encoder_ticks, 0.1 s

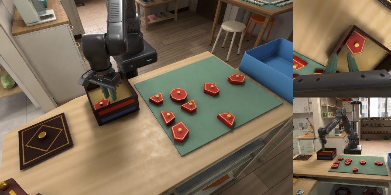R joints 25 42 74 0 65 28, 531 -298 134, 0 0 -100, -80 -60 1, 26. Torso joints 473. Base. Camera 1037 -361 616, -64 28 -72, 45 89 -6
2338,2522,2887,2044,2783,2366,26,473,0,0,2048

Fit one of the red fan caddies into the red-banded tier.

2285,2526,2881,2045,2786,2418,26,473,0,0,2048
